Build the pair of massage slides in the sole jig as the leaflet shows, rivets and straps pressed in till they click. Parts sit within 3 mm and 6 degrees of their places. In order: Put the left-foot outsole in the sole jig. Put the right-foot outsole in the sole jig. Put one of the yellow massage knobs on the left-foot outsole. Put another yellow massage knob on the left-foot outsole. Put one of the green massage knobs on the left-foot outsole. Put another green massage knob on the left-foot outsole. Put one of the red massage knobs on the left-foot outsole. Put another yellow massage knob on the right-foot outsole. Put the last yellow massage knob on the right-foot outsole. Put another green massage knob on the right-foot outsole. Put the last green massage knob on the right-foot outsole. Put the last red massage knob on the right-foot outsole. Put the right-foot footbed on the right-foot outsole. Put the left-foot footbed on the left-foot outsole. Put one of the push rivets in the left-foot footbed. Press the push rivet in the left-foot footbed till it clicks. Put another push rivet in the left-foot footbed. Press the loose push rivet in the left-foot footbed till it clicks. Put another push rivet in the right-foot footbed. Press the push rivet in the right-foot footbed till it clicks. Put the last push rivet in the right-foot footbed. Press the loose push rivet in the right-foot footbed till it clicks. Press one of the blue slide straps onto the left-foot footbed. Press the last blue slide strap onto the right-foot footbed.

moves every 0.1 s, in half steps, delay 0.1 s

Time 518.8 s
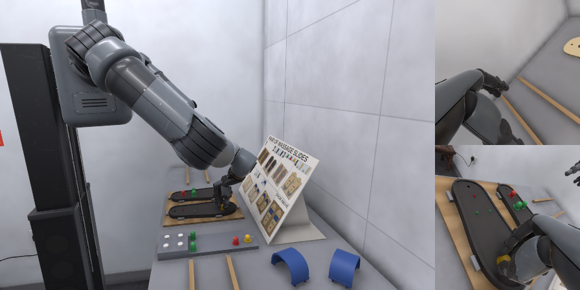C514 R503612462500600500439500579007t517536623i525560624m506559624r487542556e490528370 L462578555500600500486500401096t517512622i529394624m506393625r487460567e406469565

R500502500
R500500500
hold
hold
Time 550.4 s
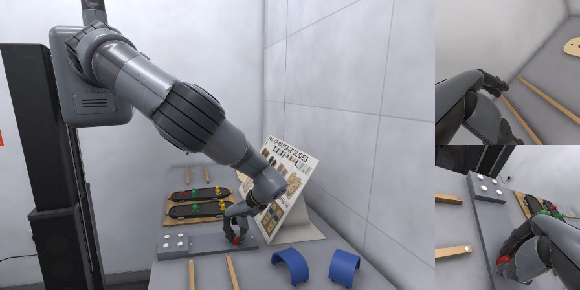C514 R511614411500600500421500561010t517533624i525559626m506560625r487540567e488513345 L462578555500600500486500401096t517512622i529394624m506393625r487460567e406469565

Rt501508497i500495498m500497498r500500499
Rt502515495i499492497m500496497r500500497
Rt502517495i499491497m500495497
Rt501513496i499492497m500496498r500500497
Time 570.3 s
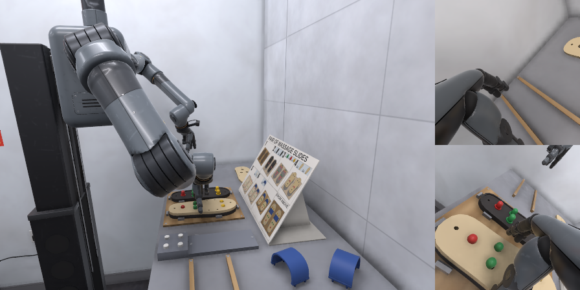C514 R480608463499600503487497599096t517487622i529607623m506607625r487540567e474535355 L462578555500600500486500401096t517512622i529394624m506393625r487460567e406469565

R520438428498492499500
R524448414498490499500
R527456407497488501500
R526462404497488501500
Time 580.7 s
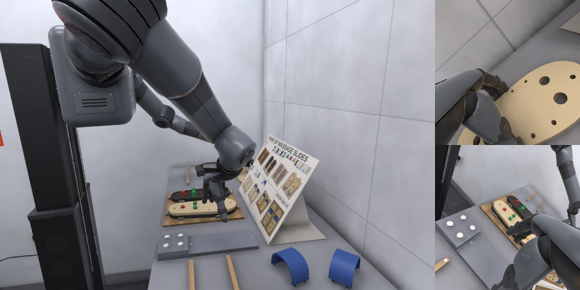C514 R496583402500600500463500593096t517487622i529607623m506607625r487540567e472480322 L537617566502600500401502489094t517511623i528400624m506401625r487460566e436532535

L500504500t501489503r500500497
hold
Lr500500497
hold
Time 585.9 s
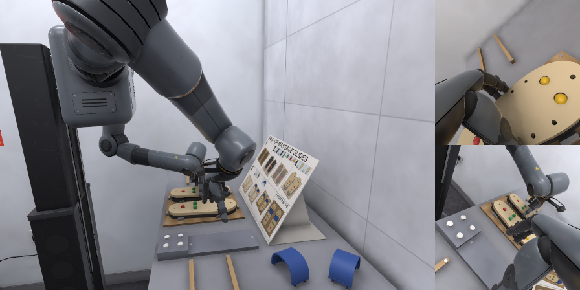C514 R496583402500600500463500593096t517487622i529607623m506607625r487540567e472480322 L477611502499600498514499401093t517510623i528400624m506402624r486457557e393554490

L500506500
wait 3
Ri500499500m500493500
Rm500464493
Ri500499500m500443471
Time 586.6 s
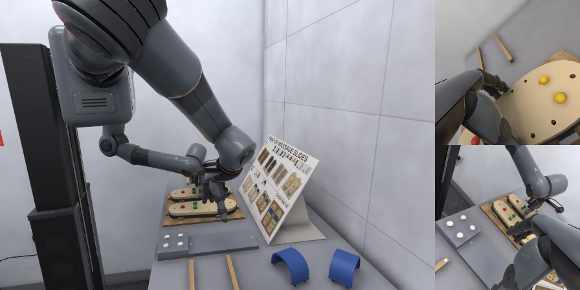C514 R496583402500600500463501593096t517487622i529607623m506607625r487540567e472480322 L478612502499600498514499401093t517510623i528400624m506402624r486457557e393554490

Rm500448454
Rm500472458
hold
Rm500499492
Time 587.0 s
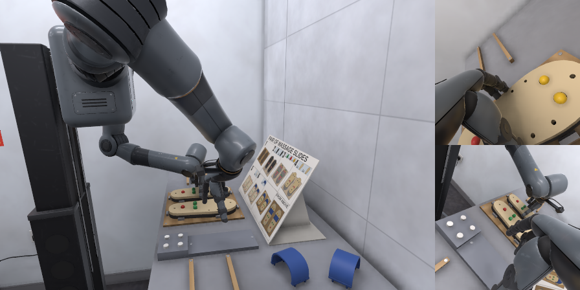C514 R496583402500600500463500593072t517487622i529605623m506545583r487540567e472480322 L477612502499600498514499401093t517510623i528400624m506402624r486457557e393554490

hold
R499502502t500503501i499491502m500500499 Lt501494502i499506501
R491506505500498500500t500509502i499486502 Lt500498500i500502500m500501500
R486510507500496500500t500512501i499484498 Lt500501500i500499500m500499500
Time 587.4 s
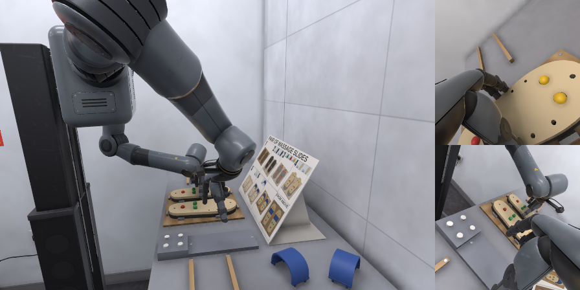C514 R496583402500600500463501593068t517488622i529601625m506544575r487540567e472480322 L477612502499600498514499401093t517511622i528400624m506402624r486457557e393554490

R483512508500496500500t500510501i499488494 L500500500i500498500m500498500
R483512510502496501500t500510498i499489488 L500498500t500501500i500498500m500497500
R480516511502494501500t500511492i499489486 L500496500t500502499i500498500m500497500
R477518514500492500500t500512487i499489490 L499490502i501495499m500493500r500501502
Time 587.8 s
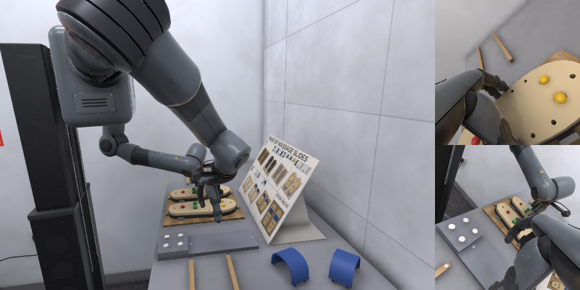C514 R493586404500600500461500592047t517500623i527584619m506544575r487540567e472482323 L477612502499600498514499401096t517512622i529398624m506400624r486457557e393554490

R471520516500492500500t500511486i499490495 L498472504t500501500r500501505
R469522517500492500500t500510490 L496454514500502500500i500498499r500501505
R469524517502492501500t500511496i500495500 L490442539500508500500r500501505e477496529
R469524517502492501500t500510499i500495500 L480438566500514500500r500501505e465492546
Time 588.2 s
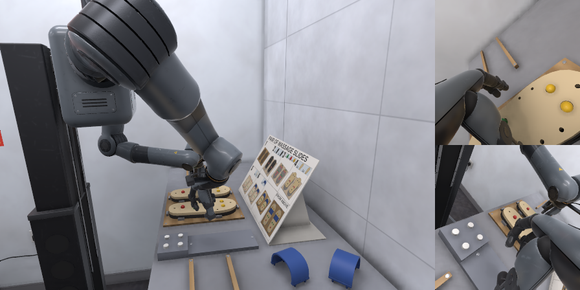C514 R486591408500600500454499589024t517517608i526571609m506544575r487540567e474487324 L477604504499600498513498401096t516514621i529394623m506393625r487458561e392553490

R469526517500492500500t500504500 L476442581500516500500r500501505e459488550
R468526519501492498500 L472448590500518500500e456484551
R468526519503490499500t500500499 L472450595500520500500e453480554
R469526517502490501500t500502500 L472452595501518498500e454476552
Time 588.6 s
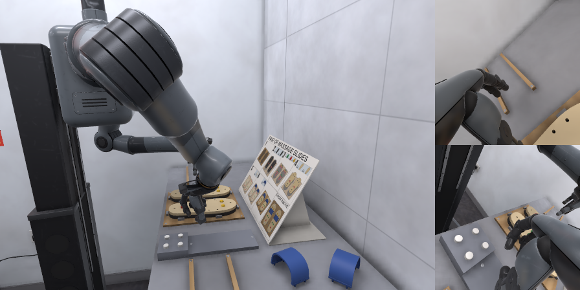C514 R479597412500600501449499586016t517523608i526566609m506544575r487540567e475494325 L472592523499600498499498400096t516513622i529394623m506393625r487460566e383551501

R471528516500492500500t500503500 L472454595503518499500e455472548
R474528515500494500500t500500499i500498500 L473456593502518501500e457470545
R477528514500494500500t500502499i500496499m500500498r500500498 L472460590500518500500e461468540
R479528513500494500500t500501500i500499500m500500499r500499500 L476472581501516498500e464470532
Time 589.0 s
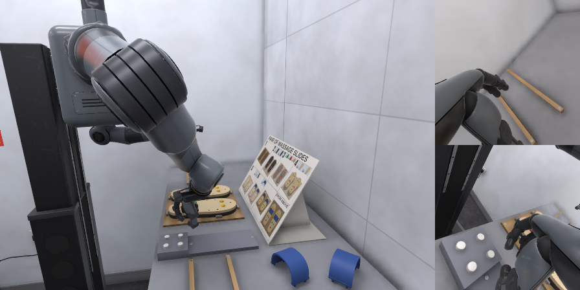C514 R474602415499600501444498583013t517525608i526566609m506544575r487540567e475501328 L467583541500600499487499401096t516513622i529394623m506393625r487460567e374545512

R483526510502496501500i500502500m500500501r500500501 L483496556503510499500
R483524508502496501500m500500501r500500501 L488512532502506501500
R489520504 L496512514
R496518500500498500500
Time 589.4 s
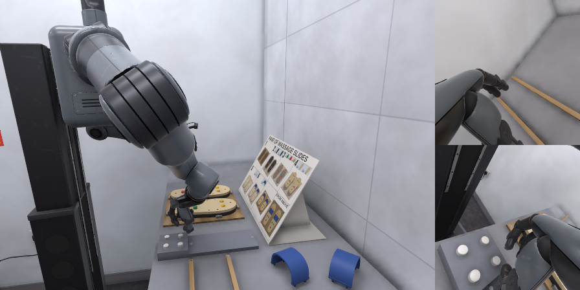C514 R469608418498600502441497580012t517526608i526566609m506544575r487540567e476507330 L463581554500600499477499403096t516513622i529394623m506393625r487460567e368540517

R497516503
R497514503
R497508501
hold
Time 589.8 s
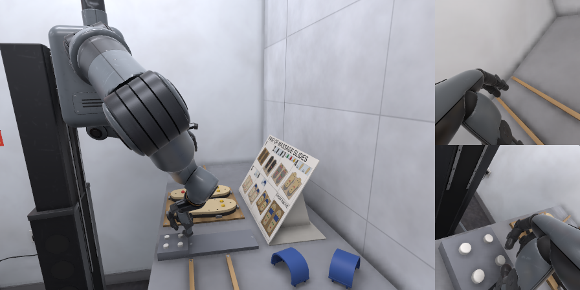C514 R468612418498600502440497580013t517526608i526566609m506544575r487540567e476509331 L463581555500600500477500403096t516513622i529394623m506393625r487460567e368540517

hold
R500502500
R501506498
R501508498
R500510500
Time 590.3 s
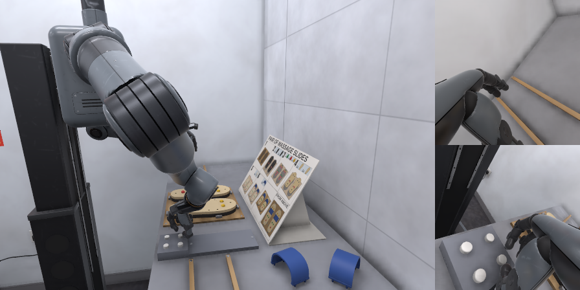C514 R468613418498600502440497580013t517526608i526566609m506544575r487540567e475510332 L463581555500600500477500403096t516513622i529394623m506393625r487460567e368540517

R500510500
R499510497
R498510499
R500510500
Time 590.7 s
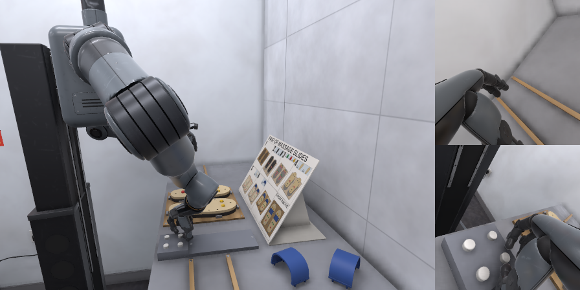C514 R468615418498600502440497580013t517526608i526566609m506544575r487540567e475511332 L463581555500600500477500403096t516513622i529394623m506393625r487460567e368540517

R500508500
R500498500
hold
hold
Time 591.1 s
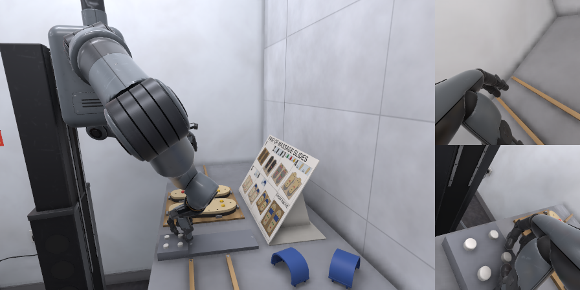C514 R468616418498600502440498580012t517526607i526566609m506544575r487540567e475512332 L463581555500600500477500403096t516513622i529394623m506393625r487460567e368540517

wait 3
Rt500505500i500496500
Ri500495500
hold
Ri500495500
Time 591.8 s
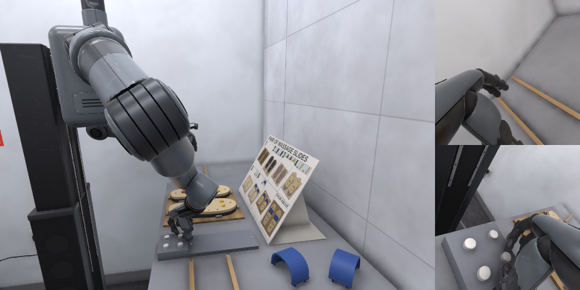C514 R468616418498600502440497580010t517528608i526565609m506544575r487540567e475512332 L463581555500600500477500403096t516513622i529394623m506393625r487460567e368540517

Ri500495500
Rt500501500i500495500
Rt500502500i500500501
Rt500500499i500499499
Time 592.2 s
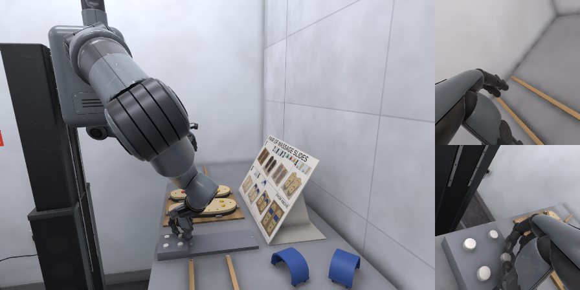C514 R468616418498600502440497580004t517531608i525559609m506544575r487540567e475512332 L463581555500600500477500403096t516513622i529394623m506393625r487460567e368540517

Rt501504498i500495497m500500498r500500498
Rt501507496i499491495m500500497r500500497
Rt501508496i499491495
Rt501509496i499490495m500500497r500500497
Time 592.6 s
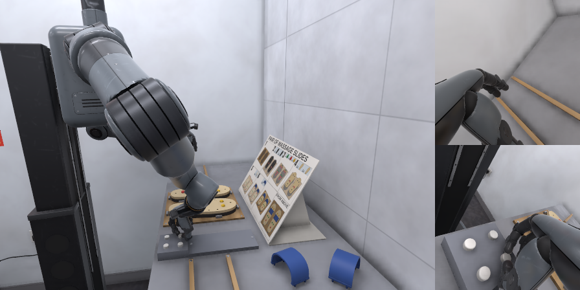C514 R468616418498600502440497580003t518532607i525558609m506544574r487540566e475512332 L463581555500600500477500403096t516513622i529394623m506393625r487460567e368540517

Rt501508497m500500497r500500497
Rt501505498i499493497m500500497
Rt501504499i499495498m500500497r500500497
R502494501m500500497
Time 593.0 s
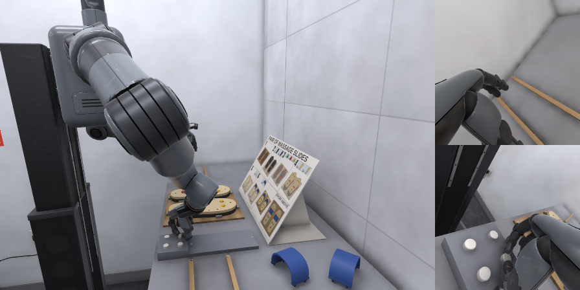C514 R468616418498600502440497580002t517532607i525558609m506544570r487540562e475512332 L463581555500600500477500403096t516513622i529394623m506393625r487460567e368540517

R502474501m500500497r500500497
R504454506m500500497
R510440522500504500500
R520440545500508500500m500501498r500501499
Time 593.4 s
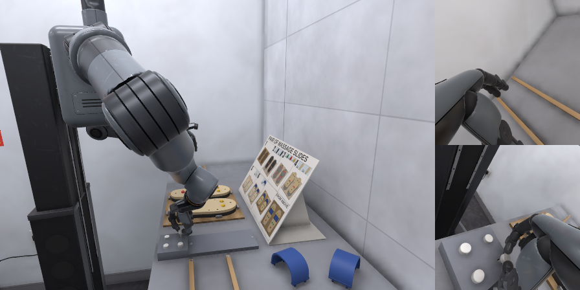C514 R469610418498600502440497580002t517532608i525557609m506544566r487540559e476509331 L463581555500600500477500403096t516513622i529394623m506393625r487460567e368540517

R529458569500512500500m500501498
R536478588500514500500
R540492594500516500500t502504498r500501499
R542496594500518500500i500495497
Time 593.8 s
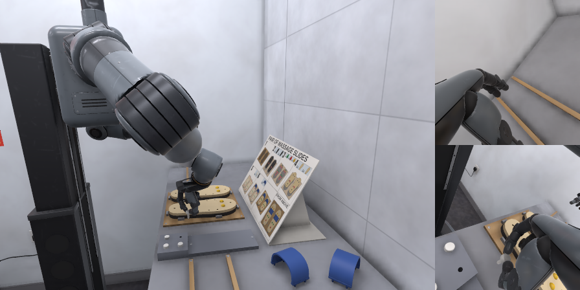C514 R475601432499600502447498585003t517532608i525557609m506545564r487541558e479511336 L463581554500600500477500403096t516513622i529394623m506393625r487460567e368540517

R539498591500516500500t502505498i500494497r500501499
R538498593503516499500t501507498i499493496
R540498594503516499500t501508497i499492495
R541500592500516500500t501509496
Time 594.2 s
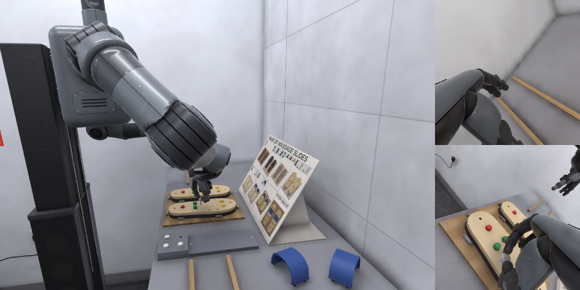C514 R484601453499600502458497591003t517532608i525557609m506545563r486542557e485522349 L463581555500600500477500403096t516513622i529394623m506393625r487460567e368540517

R541500592500516500500t502510496i499490494
R539500591501518498500
R538498593501518498500t503511496i499489494
R539498591501516498500
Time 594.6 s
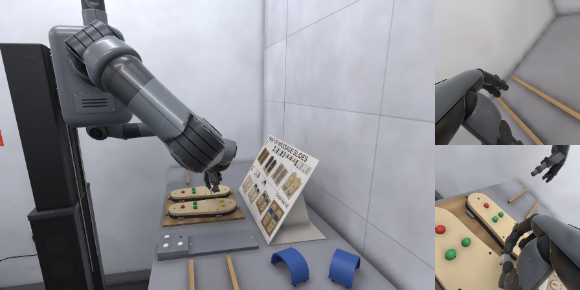C514 R493601471498600502468498595003t516532608i525557609m506545563r486542557e488529367 L463581555500600500477500403096t516513622i529394623m506393625r487460567e368540517

R541502592501516498500
R540506589503516499500
R534514582503514499500
R527524564501512498500
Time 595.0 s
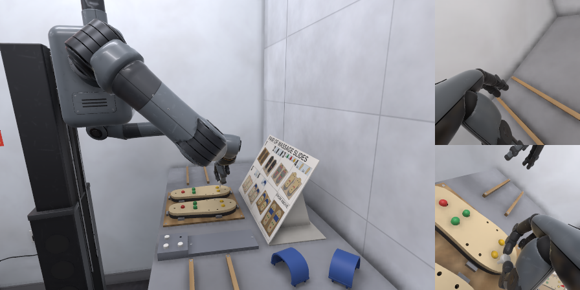C514 R503601494499600502482498598003t516532608i525557610m506545563r486542557e490531386 L463581555500600500477500403096t516513622i529394623m506393625r487460567e368540517

R516530538
R507528514
R504516502
R501504498501502498500t503508496i499492495r500501500
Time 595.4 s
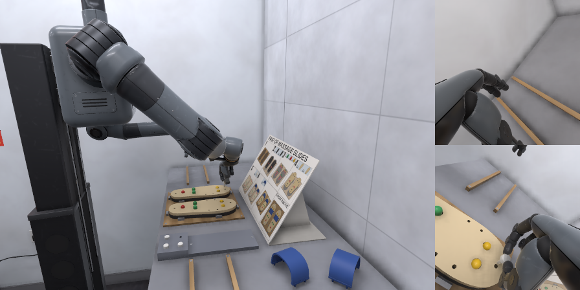C514 R507607503499600502487498599003t516532608i525557610m506545563r486542557e488532398 L463581555500600500477500403096t516513622i529394623m506393625r487460567e368540517

Rt503505498i500494497
hold
R502502501
R504506500
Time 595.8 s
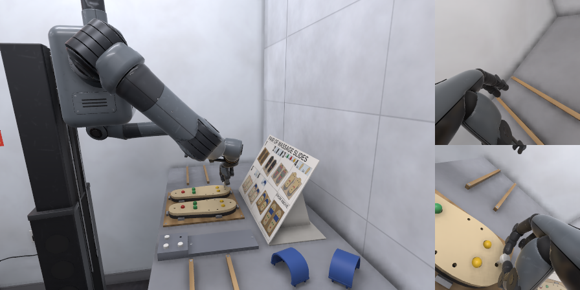C514 R507607503500600502488498599003t517532608i525557610m506545563r486543557e487532398 L463581555500600500477500403096t516513622i529394623m506393625r487460567e368540517

R503508499
R500510500
R500510500
R500510500
